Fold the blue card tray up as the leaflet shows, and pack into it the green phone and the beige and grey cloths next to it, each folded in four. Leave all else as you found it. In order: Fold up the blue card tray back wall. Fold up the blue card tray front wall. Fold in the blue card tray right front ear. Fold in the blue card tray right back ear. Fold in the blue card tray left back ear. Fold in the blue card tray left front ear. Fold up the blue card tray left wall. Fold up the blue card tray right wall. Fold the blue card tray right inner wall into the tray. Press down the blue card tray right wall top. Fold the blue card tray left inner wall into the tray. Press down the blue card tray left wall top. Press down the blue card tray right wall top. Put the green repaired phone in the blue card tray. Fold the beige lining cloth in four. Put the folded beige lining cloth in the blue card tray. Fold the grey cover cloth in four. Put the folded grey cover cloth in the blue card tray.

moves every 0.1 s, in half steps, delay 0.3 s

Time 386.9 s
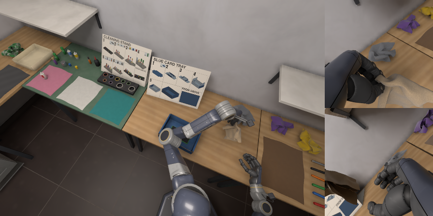C560 R625714293441500581581500559035t515522624i521571625m504572625r488572622l473574609e594722170 L606685333521595478431499428000t514455622i522443626m504448624r487451622l473449609e518686311

hold
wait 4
Re520506489
Re539508481
Re546508478
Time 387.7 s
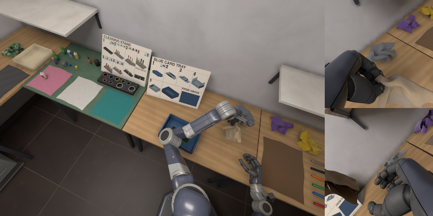C560 R625714293441500581581500559035t515522624i521571625m504572625r488572622l473574609e594722170 L606685333521595478430499428000t514455622i522443626m504448624r487451622l473449609e518686311

Re546508480
Re545506482
Re544506484 L501498498
Re544504486
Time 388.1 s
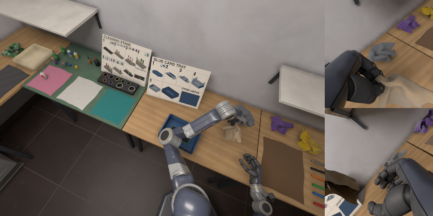C560 R625714293441500581581500559034t515522624i521571625m504572625r488572622l473574609e603723165 L606685333521595478430499428000t514455622i522443626m504448624r487451622l473449609e518686311

Re543504488
Re543502490
Re545502490
Re544500492
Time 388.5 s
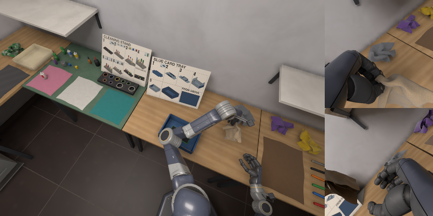C560 R625714293441500581581500559034t515522624i521571625m504572625r488572622l473574609e610724163 L606685333521595478430499428000t514455622i522443626m504448624r487451622l473449609e518686311

Re544500492
R498500499500502500500e547498495 L501498498500502500500
R494498505502504501500e554500502 L501496498500506500500
R489498509506508502500e553504510 L501492498500510500500
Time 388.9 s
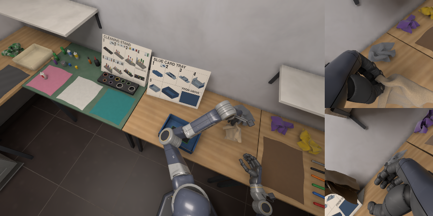C560 R625714293441500581581500559034t515522624i521571625m504572625r488572622l473574609e620724161 L606685333521595478430499428000t514455622i522443626m504448624r487451622l473449609e518686311

R481496515509512505500e536510519 L502488501500516500500
R473494519511516505500e516516530 L504486501498520499500
R470496522511520503500 L504486501498524499500
R470494524511520503500 L504486499500526500500
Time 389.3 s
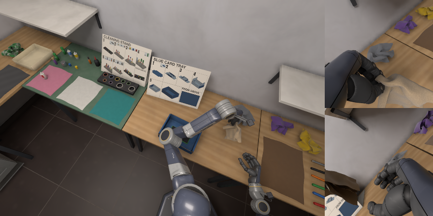C560 R624714295444498583583500556034t515522624i521571625m504572625r488572622l473574609e632724161 L606684333520595477427499431000t514455622i522443626m504448624r487451622l473449609e518686311

R470492524513520504500 L504484499501526498500
R469494526513520504500 L506482500501526498500
R467496528513518506500 L504482501500526500500e514474508
R467496526513518506500 L504482501500526500500
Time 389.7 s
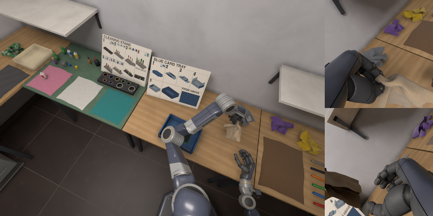C560 R618712301458487590591498542034t515522624i521571625m504572625r488572622l473574609e633730172 L607681333515595473415498447000t514455622i522443626m504448624r487451622l473449609e522682313

R469496526513520504500 L504484499500524500500i499515495
R469494526513520504500 L507484498500524500500
R469494526513520506500 L504484499500526500500
R469494526511518505500 L504484499500526500500t503485494
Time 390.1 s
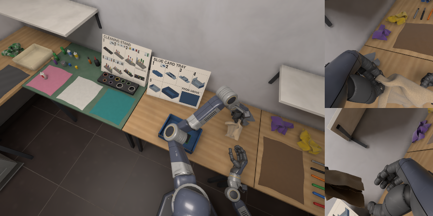C560 R612711306470478593595498530034t515522624i521571625m504572625r488572622l473574609e631734182 L608678334510595471407499463000t514455622i522443626m504448624r487451622l473449609e524678314

R472494523511516503500 L504484499500522500500
R478494518510514503500 L503488497500518500500
R484494512506510502500 L503490497500514500500m501502499l500501500
R492496506504506501500 L501494498500508500500
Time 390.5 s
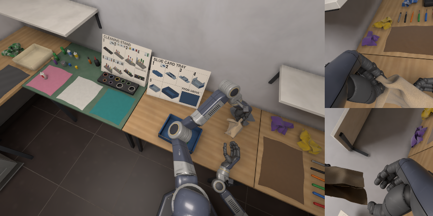C560 R606710313486468594599500515034t515522624i521571625m504572625r488572622l473574609e627736199 L608674334504595469402499482000t514455622i523444627m504448624r487451622l473449609e529673315

R498498501 L501496498
hold
L501498496
hold
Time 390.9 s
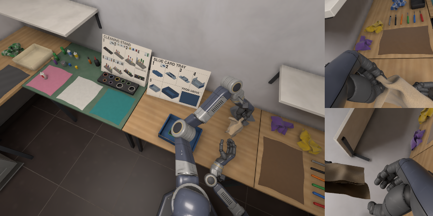C560 R602709316494463593600500507034t515522624i521571625m504572625r488572622l473574609e624736209 L609673334501595468400499493000t514455622i523443627m505449624r487451622l473450609e533670316

hold
hold
hold
hold
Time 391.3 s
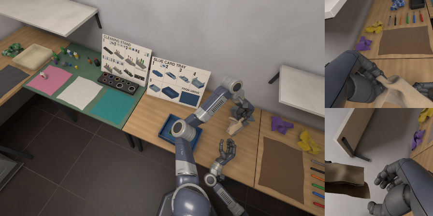C560 R602709316494463593600500507034t515522624i521571625m504572625r488572622l473574609e624736209 L609672334501595468400499493000t514455622i523443627m505449624r487451622l473450609e533670316

hold
hold
hold
hold
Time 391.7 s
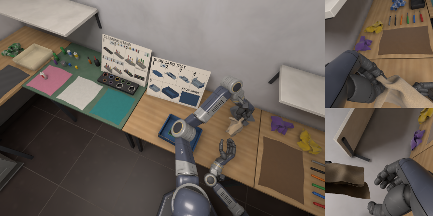C560 R602709316494463593600500507034t515522624i521571625m504572625r488572622l473574609e624736209 L609672334501595468400499493000t514455622i523443627m505449624r487451622l473450609e533670316

hold
R500496508t500499500i500501500m500501500r500501500l500501500
R501492519t500498500i500502500m500502500r500502500l500502500
R500486529
R499482537
R496478541
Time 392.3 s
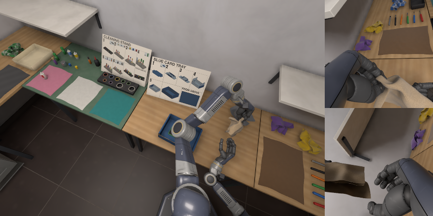C560 R602708318494463593600500507035t515522624i521571625m504572625r488572622l473574609e624736209 L609672334501595468400499493000t514455622i523443627m505449624r487451622l473450609e533670316

R495474536
R496476526
R499482516
R500492506
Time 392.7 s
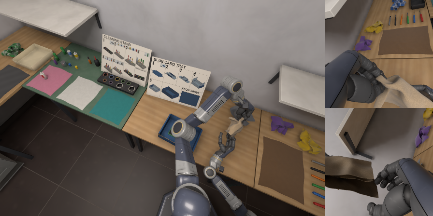C560 R601704327494463593600500507038t515520624i521573625m504573625r488574622l473576609e620734218 L609672334501595468400499493000t514455622i523443627m505449623r487451622l473450609e533670316

hold
hold
Rt500505500i500496500m500495500r500495500l500495500
hold
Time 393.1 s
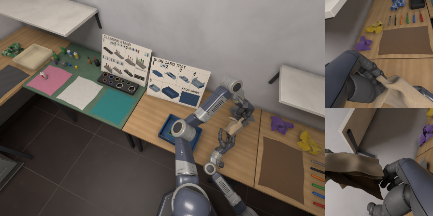C560 R601702330494463593600500507038t515520624i521573625m504573625r488574622l473576609e620733220 L609672334501595468400499493000t514455622i523443627m505449623r487451622l473450609e533670316

R501498498t500501500i500501500m500499500r500494500l500495500
Rt500506499i500498500m500499500r500495500l500495500
Rt500502500i500497500m500496500l500497500
Rt500504500r500497500l500497500
Rt500503500i500496500m500495500l500498500
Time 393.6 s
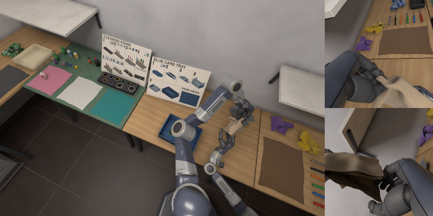C560 R601702330494463593600500507032t515524624i521571625m504570625r488567622l473570609e620733220 L609672334501595468400499493000t514455622i523443627m505449623r487451622l473450609e533670316

Rt500502500i500499500m500499500r500497500l500496500
Rt501509498i500495499m500497499r500496500l500496500
Rt501516495i500491498m500495498l500496500
Rt502518494i500490497
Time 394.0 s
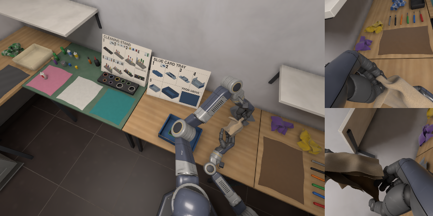C560 R601701330494463593600500507022t515529624i521566625m504565625r488564622l473566609e620733220 L609672334501595468400499493000t514455622i523443627m505449623r487451622l473450609e533670316

Rt501513496m500496499r500498500l500498500
Ri500496499m500497499r500498500l500498500
Rr500498500
Rt500504499i499496500m500497500r500498500l500498500
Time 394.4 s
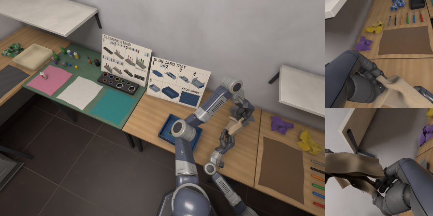C560 R601701330494463593600500507000t517545619i521557623m504560624r488561622l473562609e620733220 L609672334501595468400499493000t514455622i523443627m505449623r487451622l473450609e533670316

Rt500505499i499495499m500497500r500498500l500498500
Rt500506498i500494498m500496499r500497500l500497500
Rt501507498i500493498m500496499r500497500
Rl500498500
Rt500508497m500496499
Ri500492498r500498500l499498500
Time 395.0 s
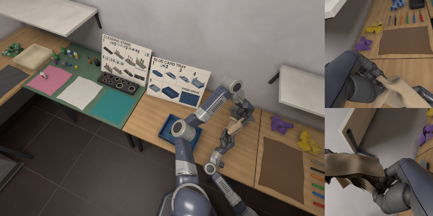C560 R601701330494463593600500507000t516545620i520558624m504558624r488557622l473559609e620733220 L609672334501595468400499493000t514455622i523443627m505449623r487451622l473450609e533670316

Rt500509497m500497500
Rl500498500
Rt500509496i499492497m500497499r500499500
Rt500510496i499490497m500497499r500498500l500498500
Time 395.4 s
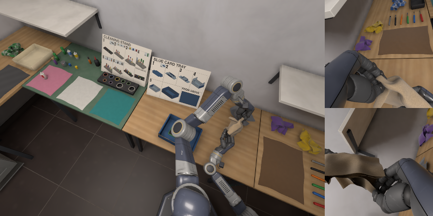C560 R601701330494463593600500507000t517545621i521557625m504555624r488554622l472556609e620733220 L609672334501595468400499493000t514455622i523443627m505449623r487451622l473450609e533670316

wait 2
Rt501510496r500499500l500499500
Ri499489496m500499500r500499500l500499500
Re515496513
Rl500499500e525494522
Rm500498500r500499500e525494522
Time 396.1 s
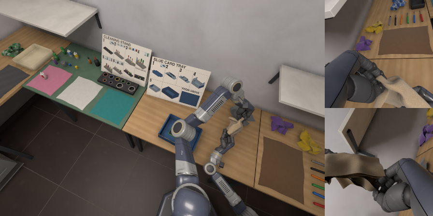C560 R601701330494463593600500507000t516546621i521557625m504551623r488552622l472554609e620733220 L609672334501595468400499493000t514455622i523443627m505449623r487451622l473450609e533670316

Re523494521
Rt501511496e523494521
Re524492524
Rl500499500e525490526
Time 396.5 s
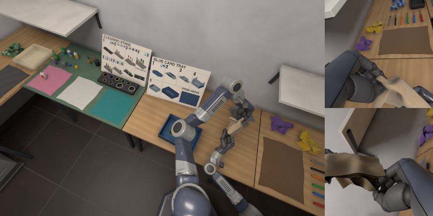C560 R601702330494463593600500507000t516546621i521557625m504550624r488550622l472553609e625732225 L609672334501595468400499493000t514455622i523443627m505449623r487451622l473450609e533670316

Ri499488496r500499500e525488528
Rt502511495e525486528
Rm501498499e526482531
Rl500499500e527480535
